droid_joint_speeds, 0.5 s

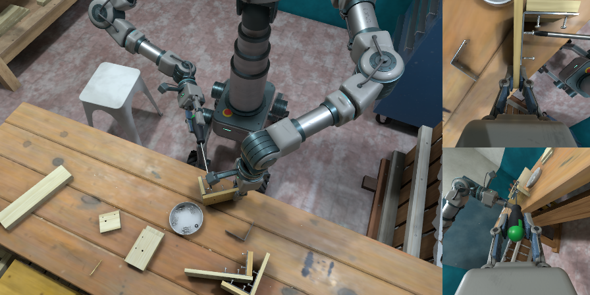R joints 48 45 -94 119 -63 -51 -15, 469 -46 797, 85 53 1, 31 -48 -82, 30. L joints 89 27 -96 71 -90 69 -13, 628 136 778, 10 -14 -98, -83 -55 0, 8. Torso joints 272. Base. Camera 962 191 1574, -49 -15 -86, -33 94 2

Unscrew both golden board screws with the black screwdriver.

[0.31, -0.03, -0.37, 0.01, 0.03, -0.18, -1.99, 1.00, 0.00, 0.00, 0.00, 0.00, 0.00, 0.00, 0.00, 1.00, 0.001, 0.000, 0.000, 0.000]
